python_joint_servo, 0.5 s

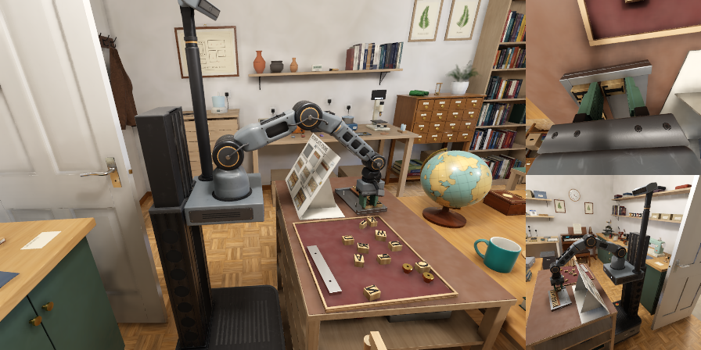R joints -2 61 70 0 49 86, 628 23 42, 1 0 -100, -99 -11 0, 37. Torso joints 578. Base. Camera 153 -907 574, 3 93 -38, 100 -5 -3
arm.servo_j([-0.041, 1.057, 1.230, -0.004, 0.849, 1.500])
arm.gripper.move(0.037)
torso.move(0.578)
base.move(0.000, 0.000, 0.000)

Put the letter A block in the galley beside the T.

arm.servo_j([0.051, 0.935, 1.395, -0.002, 0.804, 1.216])
arm.gripper.move(0.040)
base.move(0.000, 0.000, 0.001)
